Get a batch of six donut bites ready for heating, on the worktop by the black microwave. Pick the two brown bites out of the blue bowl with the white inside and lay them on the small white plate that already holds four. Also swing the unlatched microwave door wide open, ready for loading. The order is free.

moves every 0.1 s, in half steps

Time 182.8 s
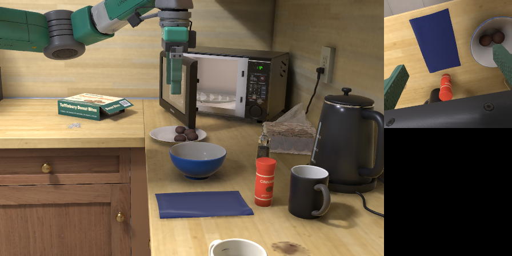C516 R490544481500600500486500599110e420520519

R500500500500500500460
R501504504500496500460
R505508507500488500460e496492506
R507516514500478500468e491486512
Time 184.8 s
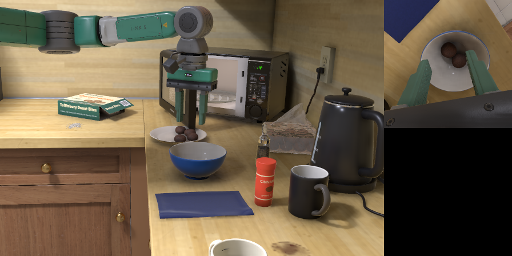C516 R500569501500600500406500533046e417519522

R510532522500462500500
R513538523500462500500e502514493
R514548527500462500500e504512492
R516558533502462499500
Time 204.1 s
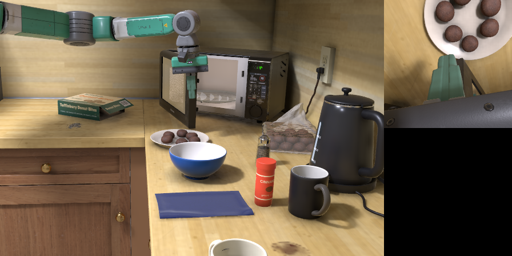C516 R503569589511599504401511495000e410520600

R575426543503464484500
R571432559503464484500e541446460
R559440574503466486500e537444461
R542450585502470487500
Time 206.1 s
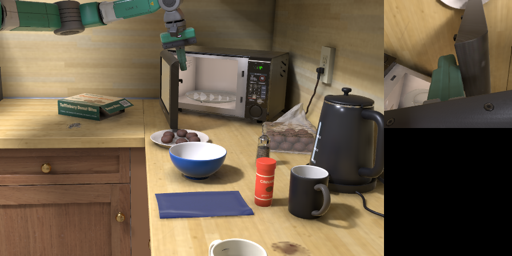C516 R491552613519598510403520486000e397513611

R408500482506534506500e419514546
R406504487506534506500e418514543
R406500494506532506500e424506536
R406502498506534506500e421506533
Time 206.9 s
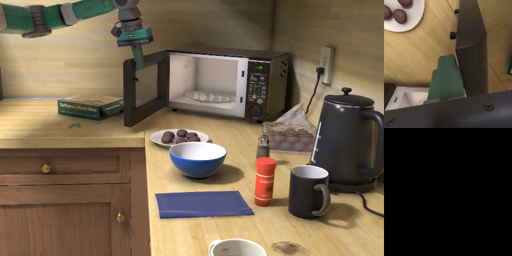C516 R455552613518598512406514531000e365517625

R434502518505524507500
R442502517505520507500
R454502515504516505500
R464500513503514503500
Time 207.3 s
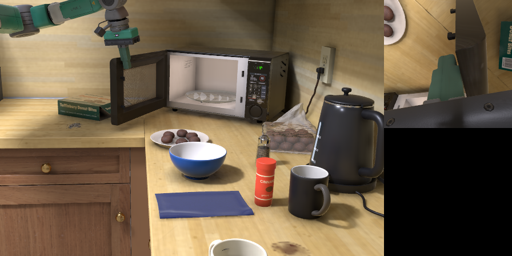C516 R444552616517598513410509544000e354517627

R469500514503512503500
R471500513503512503500
R471500513503510503500
R474500511501508504500
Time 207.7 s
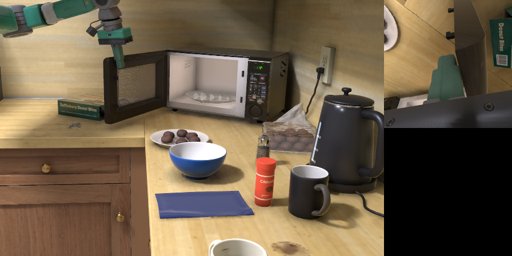C516 R438552618516598514414507551000e348517627

R485500505501506502500
R494500502e494494500
hold
hold
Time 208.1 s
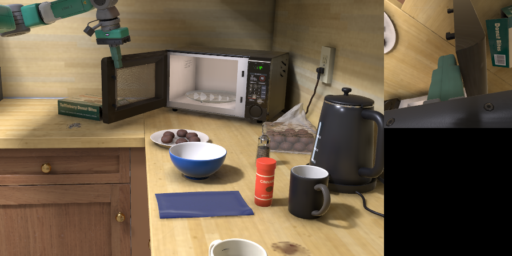C516 R437552619516598514415506552000e346516627

hold
R511486490
R525470476
R544452456e554444502
R554444444500500500540
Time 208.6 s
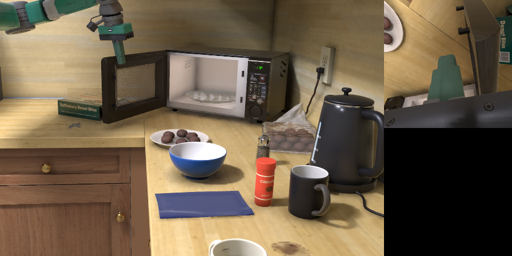C516 R442547615516598514415506552000e351512627

R559444434500500500540e574432492
R556452433500500500540e576452487
R545468448500500500540e559464487
R531482463500500500540
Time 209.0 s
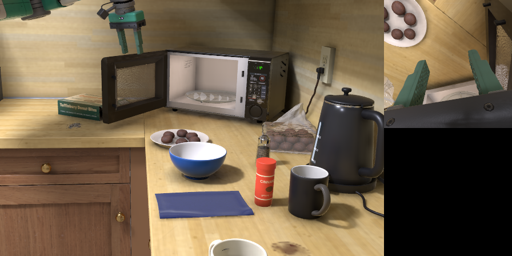C516 R452538602515598514415506552062e365501625

R515488482499500498540
R505494492499500498528
hold
hold
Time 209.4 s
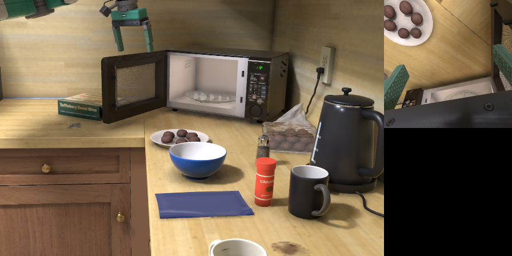C516 R454536600516598514415506552110e368500625

hold
hold
hold
hold
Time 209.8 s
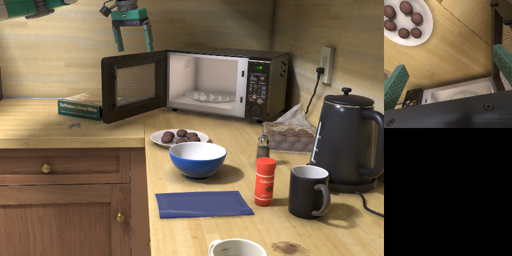C516 R454537600516598514415506552110e368501625

hold
hold
hold
hold
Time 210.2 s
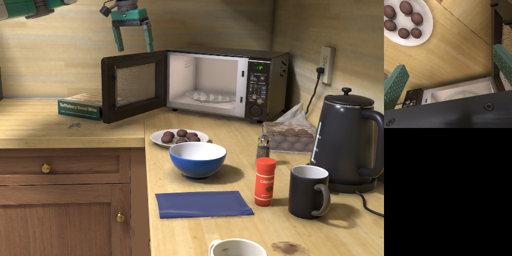C516 R454537600516598514415506552110e368501625

done
